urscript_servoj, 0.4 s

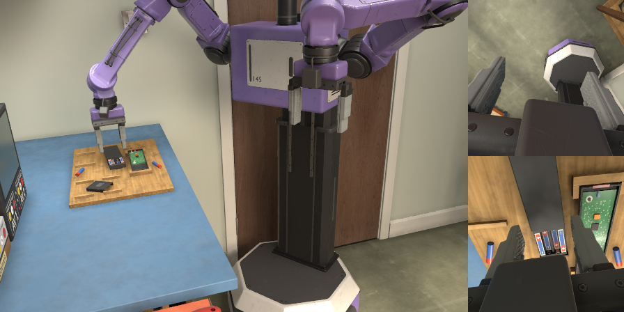R joints 138 -4 -21 103 39 -48 99, 489 -362 64, 0 0 -100, -86 52 0, 58. L joints 152 52 35 99 -25 -103 61, 488 327 250, 0 0 -100, 0 -100 0, 94. Torso joints 696. Camera 1266 699 526, -74 -56 -38, -59 80 -4
servoj([2.4062, -0.0633, -0.3734, 1.7941, 0.6774, -0.8320, 1.7315]) # right
rq_move(98) # right
servoj([2.6495, 0.9067, 0.6079, 1.7337, -0.4394, -1.8004, 1.0597]) # left
rq_move(0) # left
set_torso([0.696])

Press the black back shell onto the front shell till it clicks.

servoj([2.3416, -0.0422, -0.3541, 1.7903, 0.6761, -0.7421, 1.6870]) # right
servoj([2.6512, 0.9086, 0.6072, 1.7355, -0.4399, -1.8008, 1.0602]) # left
